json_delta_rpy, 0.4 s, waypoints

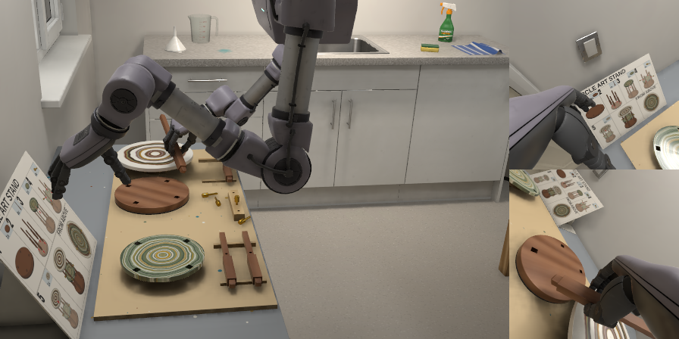R 250 -504 914, 36 -12 -93, 86 42 28, 16, tips 15 30 124, 22 61 125, 5 61 125, -12 43 56, -28 40 51. L 421 223 1147, -13 -25 -96, -99 13 10, 96, tips 15 12 123, 26 -105 124, 5 -106 125, -16 -106 122, -40 -102 103. Base. Camera 292 1302 1629, -15 -91 -39, -99 15 3

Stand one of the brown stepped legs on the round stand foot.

{"right": {"position": {"x": 63.2, "y": 23.4, "z": 18.7}, "rotation": {"roll": -20.8, "pitch": -11.5, "yaw": 12.4}, "grip": 0.01, "thumb": {"thumb_x": 4.1, "thumb_y": 32.5, "thumb_z": -13.9}, "index": {"index_x": -1.0, "index_y": -18.0, "index_z": -6.9}, "middle": {"middle_x": 0.0, "middle_y": -17.0, "middle_z": -8.2}, "ring": {"ring_x": 0.1, "ring_y": 0.0, "ring_z": -0.1}, "little": {"little_x": 0.2, "little_y": 0.1, "little_z": -0.1}}, "left": {"position": {"x": 0.1, "y": -0.2, "z": 0.0}}, "base": {"forward": 0.0, "left": 0.1, "turn_left": 0.0}}
